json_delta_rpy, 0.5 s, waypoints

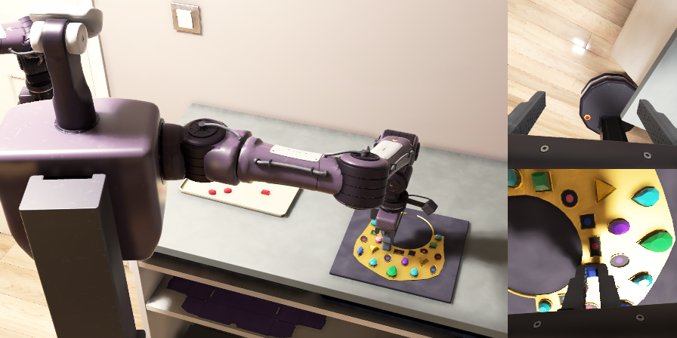R 223 -625 28, 0 0 -100, -93 37 0, 13. L 477 194 200, 0 0 -100, 0 -100 0, 110. Base. Camera -1090 -348 1320, 78 2 -63, 0 -100 -3

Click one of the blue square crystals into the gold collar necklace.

{"right": {"position": {"x": -0.4, "y": 1.1, "z": -9.9}, "rotation": {"roll": 0.1, "pitch": 0.0, "yaw": 0.0}, "grip": 0.00}, "left": {"position": {"x": -0.2, "y": 0.8, "z": -0.1}, "rotation": {"roll": 0.0, "pitch": -0.1, "yaw": 0.0}}}
